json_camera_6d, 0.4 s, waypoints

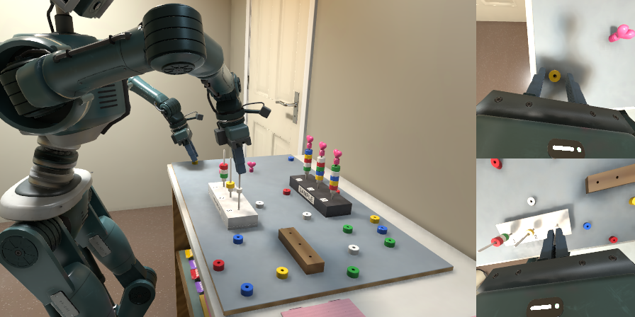R 6 24 882, 17 92 36, 30 30 -90, 4. L -171 -8 1357, 39 87 31, 5 31 -95, 40. Base. Camera 460, 2 -95 -31
{"right": {"position": [0.006, 0.024, 0.882], "rotation": [0.938, -0.266, 0.223, 0.301, 0.302, -0.905], "gripper": 0.004}, "left": {"position": [-0.171, -0.008, 1.357], "rotation": [0.920, -0.385, -0.075, 0.053, 0.311, -0.949], "gripper": 0.040}, "base": [0.000, 0.000, 0.000]}

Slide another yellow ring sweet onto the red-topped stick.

{"right": {"position": [0.006, 0.034, 0.885], "rotation": [0.936, -0.271, 0.222, 0.302, 0.301, -0.905], "gripper": 0.000}, "left": {"position": [-0.170, 0.004, 1.362], "rotation": [0.921, -0.384, -0.070, 0.057, 0.309, -0.949], "gripper": 0.020}, "base": [0.000, 0.000, 0.000]}
